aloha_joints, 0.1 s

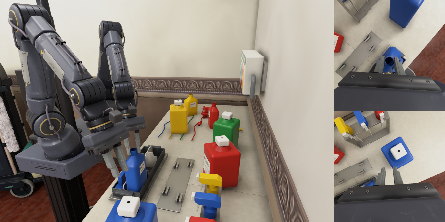R joints -57 21 -80 115 3 32 -3, 438 -342 252, 35 -13 -93, -35 -94 0, 20. L joints -54 44 -9 104 -10 24 1, 385 -156 194, 23 -33 -92, -81 -59 0, 26. Torso joints 582. Base. Camera 707 -747 593, -28 89 -35, 96 28 -4
[-0.944, 0.763, -0.154, 1.811, -0.175, 0.424, 0.009, 0.24, -0.989, 0.359, -1.392, 2.008, 0.055, 0.551, -0.046, 0.19, 0.582, 0.000, 0.000, 0.000]

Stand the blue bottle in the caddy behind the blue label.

[-0.943, 0.775, -0.155, 1.813, -0.176, 0.410, 0.011, 0.17, -0.989, 0.359, -1.392, 2.008, 0.055, 0.551, -0.046, 0.19, 0.582, 0.000, 0.000, 0.000]
